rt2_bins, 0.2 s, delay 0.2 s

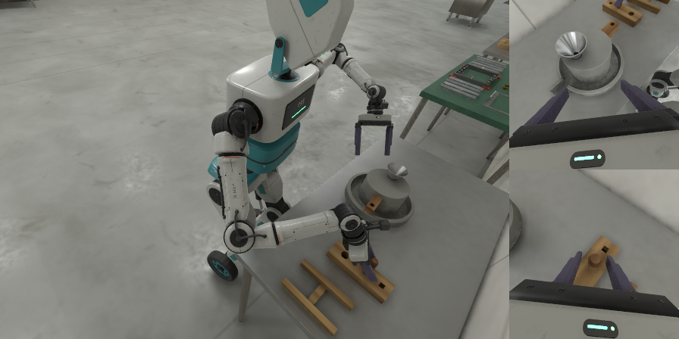R 584 -166 816, 56 18 -81, 32 -95 0, 60. L 409 309 903, 40 -47 -79, -76 -64 0, 128. Base. Camera 435 -739 1599, -36 62 -69, 82 57 8

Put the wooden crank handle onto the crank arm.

0 128 128 128 128 128 128 207 128 128 128 128 128 128 0 128 128 128
